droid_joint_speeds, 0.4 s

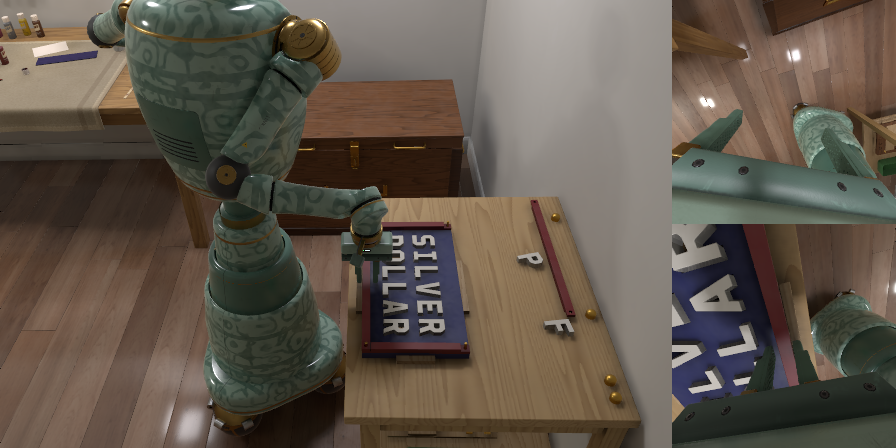R joints -54 -14 60 122 71 -95 -60, -78 -438 39, 1 0 -100, -50 87 0, 26. L joints 23 67 -46 108 87 -89 61, 349 383 73, 0 0 -100, 0 -100 0, 110. Torso joints 419. Base. Camera -925 -943 1055, 62 43 -65, 53 -84 -5

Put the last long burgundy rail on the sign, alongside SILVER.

[0.15, 0.50, 0.03, -0.04, 0.18, -0.26, 0.48, 0.74, 0.00, 0.01, 0.00, 0.01, 0.01, -0.01, 0.01, 0.00, -0.004, 0.000, 0.000, 0.000]
